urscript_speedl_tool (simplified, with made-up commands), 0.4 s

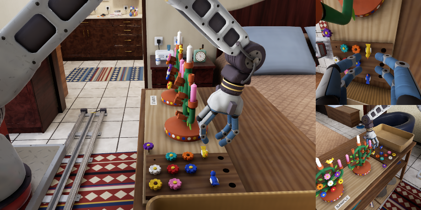R 158 399 626, -24 97 0, 97 24 7, 31, tips 18 -23 146, 18 24 146, -18 24 146, -18 -24 146. Base. Camera 512, 0 42 91, 100 1 0

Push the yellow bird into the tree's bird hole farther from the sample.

speedl(in_tool([-0.006, 0.000, 0.064, 0.01, 0.00, 0.08]), a=5)
rq_move(192)
set_thumb([0.000, 0.000, 0.000])
set_index([0.000, 0.000, 0.000])
set_middle([0.000, 0.000, 0.000])
set_ring([0.000, 0.000, 0.000])
set_base([0.000, 0.000, 0.000])
